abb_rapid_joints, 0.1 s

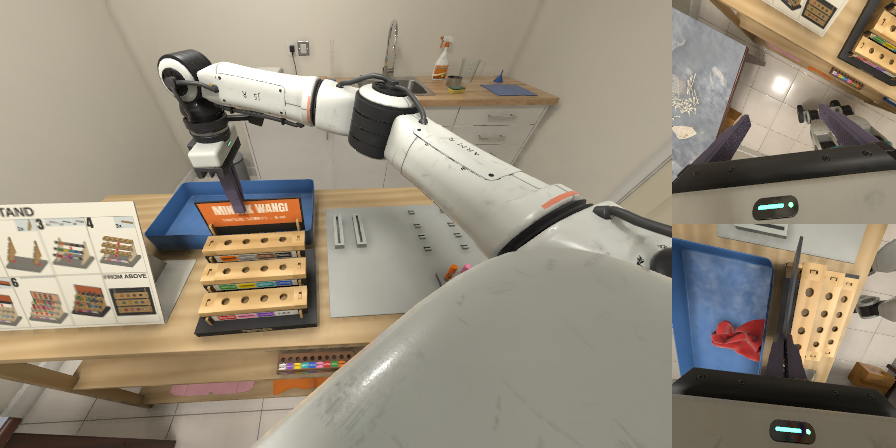R joints 94 14 -85 55 -90 97 -16, 590 -111 221, 0 1 -100, -84 54 0, 3. L joints 115 68 -87 110 -71 110 -133, 380 330 324, 0 0 -100, 0 -100 0, 128. Torso joints 391. Base. Head -37 45. Camera 134 -49 562, 56 -43 -71, -60 -80 0
T_ROB_R: MoveAbsJ [94.5,13.8,-85.1,55.4,-89.5,97.1,-15.8], vmax, fine, tool0;
T_ROB_R: g_MoveTo 3.2;
T_ROB_L: MoveAbsJ [114.8,67.5,-87.4,110.5,-71.3,110.1,-133.4], vmax, fine, tool0;
T_ROB_L: g_MoveTo 128.0;
Set_torso [390.7];
Set_base [0.0,0.0,0.0];
Set_head [-37.1,45.0];

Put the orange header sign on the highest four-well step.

T_ROB_R: MoveAbsJ [94.5,13.9,-85.0,55.5,-89.5,97.1,-15.7], vmax, fine, tool0;
T_ROB_R: g_MoveTo 20.2;
Set_base [-0.2,-0.1,0.0];
